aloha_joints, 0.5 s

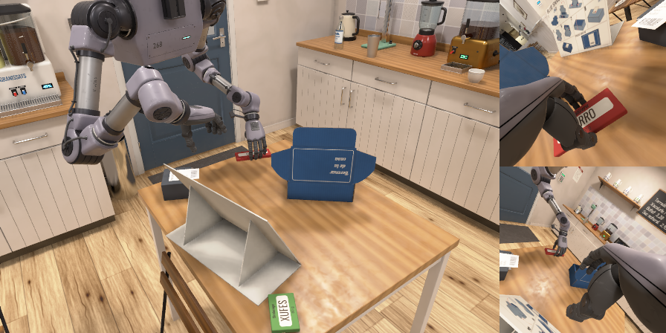R joints 3 27 137 86 -101 -43, 331 -159 362, -2 26 -97, -6 96 26, 70, tips 15 5 124, 24 89 125, 5 89 125, -15 89 122, -37 88 109. L joints -46 18 120 42 -45 -50, 177 265 72, 0 0 -100, -72 69 0, 53, tips 15 -13 124, 24 -81 125, 5 -82 125, -14 -82 121, -34 -76 109. Torso joints 643. Base. Camera 1002 -803 810, -53 68 -51, 80 60 -4
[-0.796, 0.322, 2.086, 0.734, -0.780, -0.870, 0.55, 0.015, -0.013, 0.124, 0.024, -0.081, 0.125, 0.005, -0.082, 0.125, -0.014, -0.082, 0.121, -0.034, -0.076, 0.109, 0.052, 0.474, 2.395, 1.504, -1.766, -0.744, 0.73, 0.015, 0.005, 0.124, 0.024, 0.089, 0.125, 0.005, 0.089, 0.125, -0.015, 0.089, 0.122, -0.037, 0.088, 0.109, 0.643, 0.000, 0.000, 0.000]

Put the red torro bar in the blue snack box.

[-0.508, 0.408, 2.129, 0.786, -1.082, -0.760, 0.40, 0.016, -0.031, 0.121, 0.023, -0.072, 0.124, 0.005, -0.077, 0.124, -0.014, -0.079, 0.121, -0.035, -0.077, 0.109, 0.053, 0.476, 2.395, 1.505, -1.765, -0.744, 0.72, 0.015, 0.005, 0.124, 0.024, 0.089, 0.125, 0.005, 0.089, 0.125, -0.015, 0.089, 0.122, -0.036, 0.088, 0.109, 0.643, 0.000, 0.000, 0.000]
